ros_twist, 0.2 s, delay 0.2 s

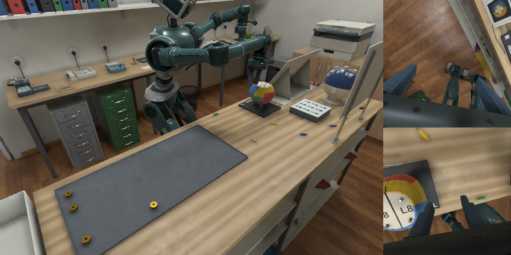R 498 -83 190, -8 -14 -99, -53 -83 16, 50. L 368 331 284, 0 0 -100, 19 -98 0, 110. Base. Camera 527 -1224 642, -26 79 -56, 95 30 -2

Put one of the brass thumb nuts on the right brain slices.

right_twist: {linear: {x: -0.079, y: -0.270, z: -0.053}, angular: {x: 0.07, y: -0.02, z: 0.40}}
right_gripper: {position: 0.050}
left_twist: {linear: {x: 0.000, y: 0.000, z: 0.000}, angular: {x: 0.00, y: 0.00, z: 0.00}}
left_gripper: {position: 0.110}
cmd_vel: {linear: {x: 0.000, y: 0.000}, angular: {z: 0.00}}
